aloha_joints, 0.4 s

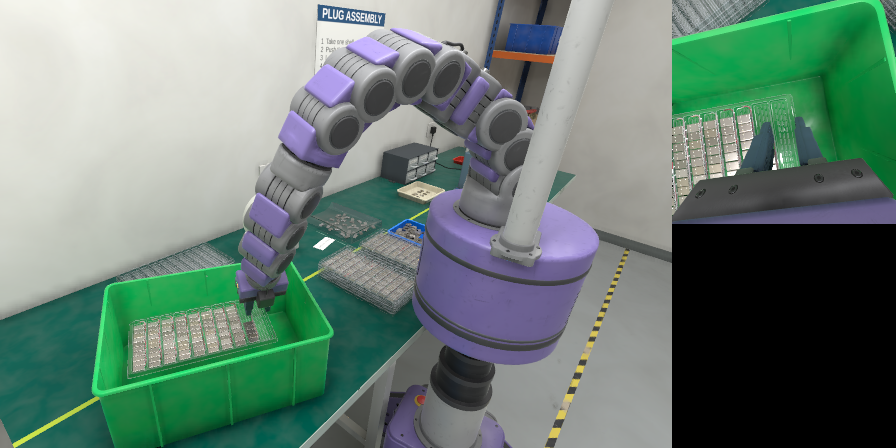R joints -41 21 -15 24 -24 9 -55, 427 335 874, 34 -25 -91, -59 -81 0, 31. Torso joints 192. Base. Camera -40 865 1434, 42 -79 -45, -86 -50 7
[-0.717, 0.360, -0.256, 0.413, -0.424, 0.162, -0.958, 0.33, 0.192, 0.000, 0.000, 0.000]

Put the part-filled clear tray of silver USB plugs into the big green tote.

[-0.562, 0.423, -0.372, 0.374, -0.472, 0.159, -0.803, 0.01, 0.192, 0.000, 0.000, 0.000]
